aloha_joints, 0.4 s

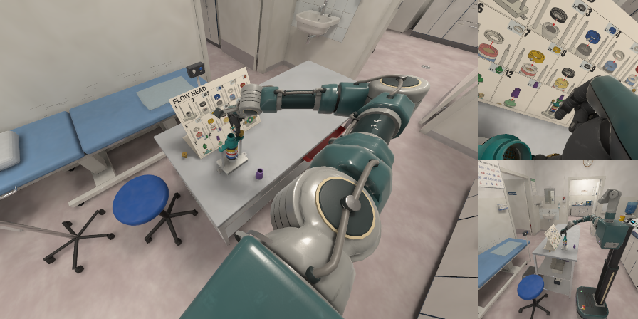R joints 100 96 -114 120 49 -58 63, 438 -420 1029, 0 1 -100, 91 -42 -1, 33, tips 19 11 125, 15 75 125, 6 43 74, -10 40 66, -22 39 60. Torso joints 803. Base. Head -49 55. Camera 98 -59 1513, 37 -43 -82, -76 -65 0
[1.750, 1.674, -1.992, 2.101, 0.855, -1.005, 1.104, 0.34, 0.019, 0.011, 0.125, 0.015, 0.075, 0.125, 0.006, 0.043, 0.074, -0.010, 0.040, 0.066, -0.022, 0.039, 0.060, 0.803, 0.000, 0.000, 0.000, -0.859, 0.966]

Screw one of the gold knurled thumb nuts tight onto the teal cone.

[1.741, 1.727, -1.972, 2.069, 0.890, -0.966, 1.015, 0.22, 0.015, 0.023, 0.124, 0.015, 0.075, 0.125, 0.006, 0.043, 0.075, -0.010, 0.040, 0.066, -0.022, 0.039, 0.060, 0.803, 0.000, 0.000, 0.001, -0.858, 0.966]
